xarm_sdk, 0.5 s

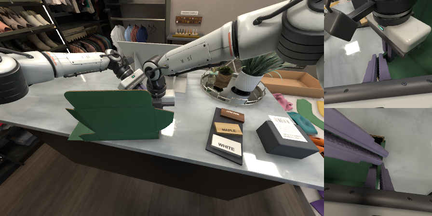R 474 19 26, 0 0 -100, 3 -100 0, 9. L 523 30 88, -33 -68 -66, -90 44 -1, 7. Base. Head 0 45. Camera 149 1 434, 71 0 -70, 0 -100 0
right.set_servo_cartesian([473.7, 18.7, 25.7, 179.8, 0.0, 1.9])
right.set_gripper_position(62)
left.set_servo_cartesian([522.6, 29.5, 87.6, -178.8, -48.9, -117.1])
left.set_gripper_position(44)
base.move(0.0, 0.0, 0.0)
head.move(0.1, 44.6)

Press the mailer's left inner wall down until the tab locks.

right.set_servo_cartesian([473.7, 17.8, 22.7, 179.5, 0.0, 2.0])
right.set_gripper_position(55)
left.set_servo_cartesian([522.9, 29.6, 54.0, -179.9, -48.0, -116.3])
left.set_gripper_position(57)
